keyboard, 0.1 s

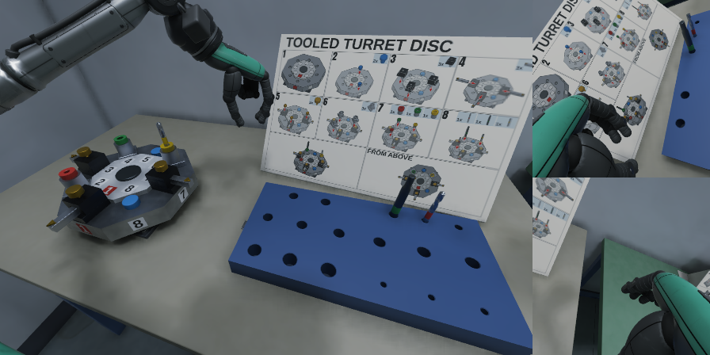R 473 81 86, -1 100 0, 67 0 74, 96, tips 15 -12 123, 21 106 124, 4 106 125, -13 107 122, -28 104 102. L -40 194 415, -1 100 2, -90 0 -43, 27, tips 15 -26 124, 24 -67 126, 6 -68 125, -10 -40 66, -21 -39 59. Base. Head 17 32. Camera 387, -3 64 76, 100 4 0

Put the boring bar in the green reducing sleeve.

L> d26 f1 s8 q1 x1
